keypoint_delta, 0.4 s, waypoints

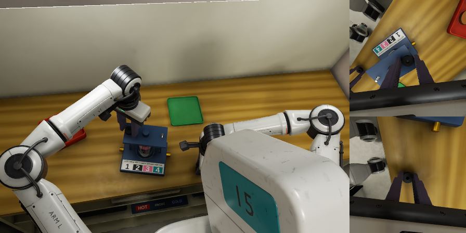R 198 973 385, 1 100 0, 8 0 100, 25. L -63 816 446, 0 100 0, -86 0 51, 35. Camera 990, 9 85 53, 99 -11 0

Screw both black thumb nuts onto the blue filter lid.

R500500500502500525498500475 L500500501496499450504499547
